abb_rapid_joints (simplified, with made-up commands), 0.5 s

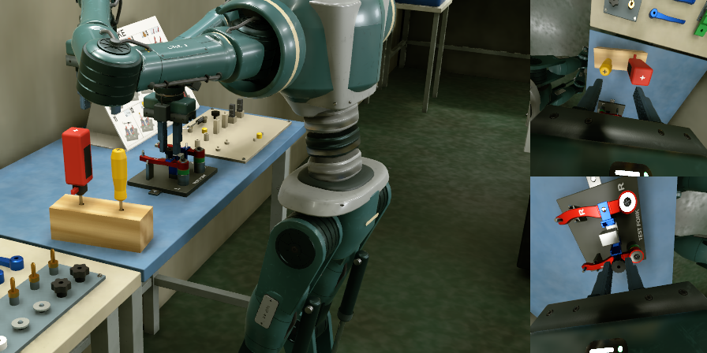R joints 84 7 -103 97 -98 77 -6, 367 46 88, 0 -1 -100, -99 -15 0, 24. L joints 104 84 -87 131 -78 102 -32, 312 330 274, 0 0 -100, 99 17 0, 56. Torso joints 487. Base. Camera -663 1384 734, 46 -80 -39, -86 -52 4
T_ROB_R: MoveAbsJ [84.2,6.5,-103.5,97.1,-97.5,77.1,-6.3], v10, fine, tool0;
T_ROB_R: g_MoveTo 23.5;
T_ROB_L: MoveAbsJ [103.6,83.5,-86.8,130.6,-77.9,101.8,-32.1], v10, fine, tool0;
T_ROB_L: g_MoveTo 55.8;
Set_torso [486.6];
Set_base [0.0,0.0,0.0];

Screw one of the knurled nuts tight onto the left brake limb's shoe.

T_ROB_R: MoveAbsJ [82.3,6.7,-101.8,96.6,-98.9,79.1,56.1], v20, fine, tool0;
T_ROB_R: g_MoveTo 19.2;
T_ROB_L: MoveAbsJ [103.5,83.5,-86.9,130.6,-78.0,101.7,-32.2], v10, fine, tool0;
Set_base [-0.1,0.1,0.0];
